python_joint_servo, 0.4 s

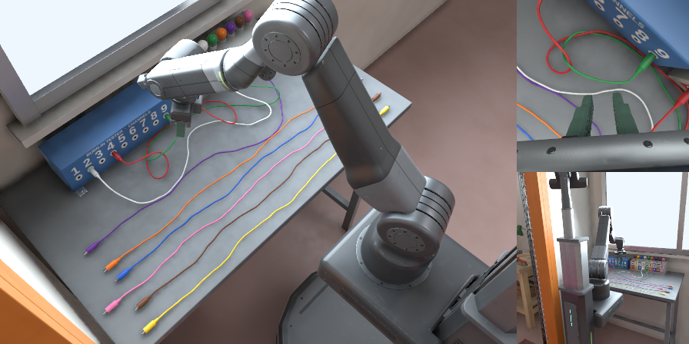R joints -17 46 77 6 48 -31, 629 123 890, 12 11 -99, 71 -71 0, 24. Torso joints 443. Base. Camera -32 518 1847, 38 -38 -84, -71 -71 0
arm.servo_j([-0.295, 0.807, 1.347, 0.099, 0.839, -0.549])
arm.gripper.move(0.024)
torso.move(0.443)
base.move(0.000, 0.000, 0.000)

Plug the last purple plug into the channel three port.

arm.servo_j([-0.461, 0.827, 1.304, 0.115, 0.868, -0.616])
